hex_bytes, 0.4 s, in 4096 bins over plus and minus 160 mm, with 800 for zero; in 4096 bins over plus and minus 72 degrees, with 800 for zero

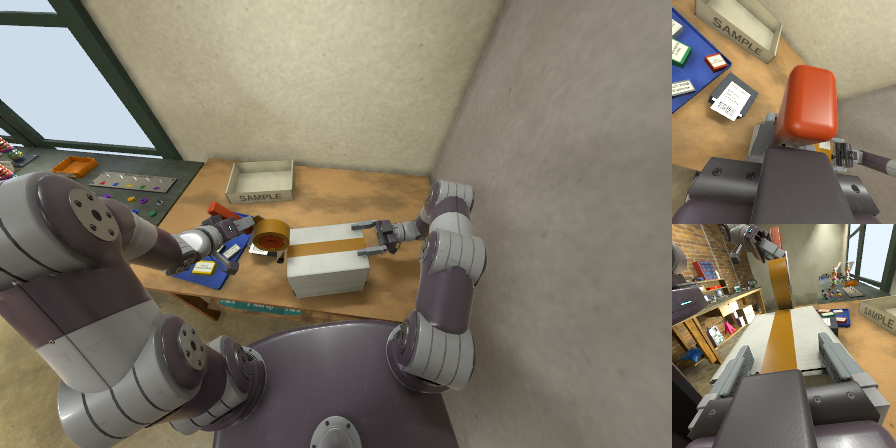R 74 655 427, -99 4 -15, -16 0 99, 94. L -263 526 395, 27 58 77, 85 -52 9, 26. Base. Camera 863, 0 80 60, 100 0 0

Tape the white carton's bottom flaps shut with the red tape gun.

8018018098008008000008717467837E08037CFFFA800800800
